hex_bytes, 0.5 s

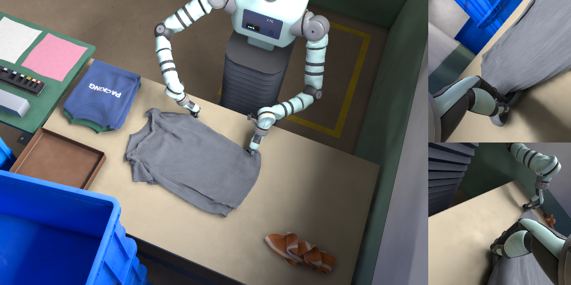R -13 1853 1145, 0 100 0, 91 0 -41, 0, tips 12 36 104, 18 36 103, 3 41 107. L 270 1841 945, 0 100 0, 37 0 93, 0, tips 13 -32 105, 18 -44 106, 5 -43 103. Base. Camera 2671, 4 88 47, 100 -5 0

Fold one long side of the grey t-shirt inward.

A4F7B97417FB8138B1FFF8008008008008008008008008007EB9776987FC80081EFFF800800800800800800800800800800800800
